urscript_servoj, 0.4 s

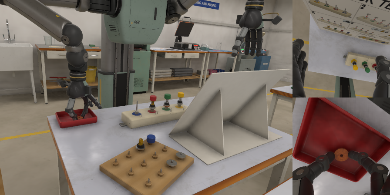R joints 88 95 -124 132 -62 -23 7, 254 -411 23, 0 0 -100, -42 91 -1, 23, tips 0 -21 144, 23 104 128, 0 20 146, -23 104 128. L joints 124 8 -127 73 -71 41 -119, 620 93 312, 0 0 -100, 0 -100 0, 126, tips 0 76 145, 23 -74 147, 0 -74 147, -23 -74 147. Torso joints 783. Base. Camera 982 -713 357, -71 63 -30, 65 76 7
servoj([1.5443, 1.6556, -2.1597, 2.3125, -1.0864, -0.4073, 0.1271]) # right
rq_move(208) # right
set_thumb([0.000, -0.021, 0.144]) # right
set_index([0.023, 0.104, 0.128]) # right
set_middle([0.000, 0.020, 0.146]) # right
set_ring([-0.023, 0.104, 0.128]) # right
servoj([2.1604, 0.1413, -2.2108, 1.2718, -1.2315, 0.7120, -2.0800]) # left
rq_move(0) # left
set_thumb([0.000, 0.076, 0.145]) # left
set_index([0.023, -0.074, 0.147]) # left
set_middle([0.000, -0.074, 0.147]) # left
set_ring([-0.023, -0.074, 0.147]) # left
set_torso([0.783])
set_base([0.000, 0.000, 0.0000])

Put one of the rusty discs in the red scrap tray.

servoj([1.5450, 1.6575, -2.1588, 2.3131, -1.0870, -0.4064, 0.1259]) # right
rq_move(157) # right
set_thumb([0.000, -0.038, 0.144]) # right
set_index([0.023, 0.104, 0.129]) # right
set_middle([0.000, 0.031, 0.146]) # right
set_ring([-0.023, 0.104, 0.129]) # right
servoj([2.1601, 0.1407, -2.2113, 1.2702, -1.2315, 0.7127, -2.0807]) # left
set_base([0.000, 0.000, 0.0002])
